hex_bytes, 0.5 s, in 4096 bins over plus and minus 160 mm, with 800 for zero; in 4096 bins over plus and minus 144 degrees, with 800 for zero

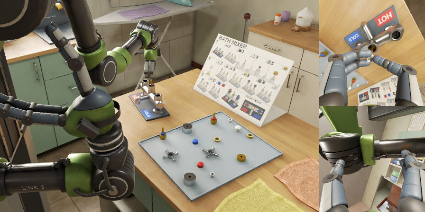R -193 202 422, -72 -69 -5, -69 72 -6, 126, tips 0 -75 146, 12 74 147, -12 74 147. L -37 658 1302, -1 100 -7, 19 7 98, 2, tips 0 10 129, 12 -9 131, -12 -10 130. Base. Camera 1666, 0 53 85, 100 0 0

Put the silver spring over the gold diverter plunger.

80080080080080080000080080080080080080080080080080381D995800800800FFF800800800800800800800800800800800800
